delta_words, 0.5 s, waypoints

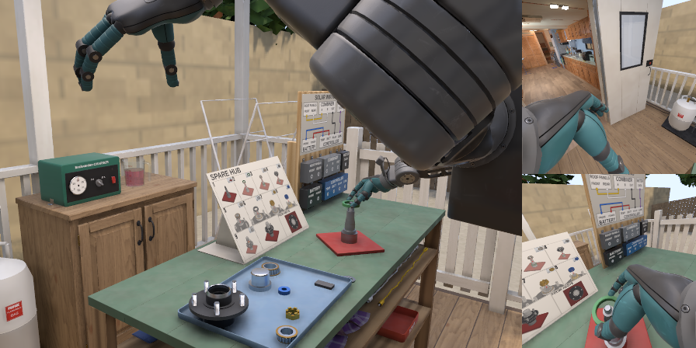R 315 397 1418, -67 74 0, 0 0 100, 37, tips 15 10 124, 15 80 125, 6 45 64, -10 42 58. L -174 -3 593, -28 88 39, 85 5 52, 96, tips 15 12 123, 21 -106 124, 4 -106 125, -13 -107 122. Base. Camera 1421, 0 21 98, 100 -2 0

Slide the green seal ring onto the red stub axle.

R down 70 tipaway 0 close 15t500506500i500494499m500500500r500499501 L right 0 B500500500
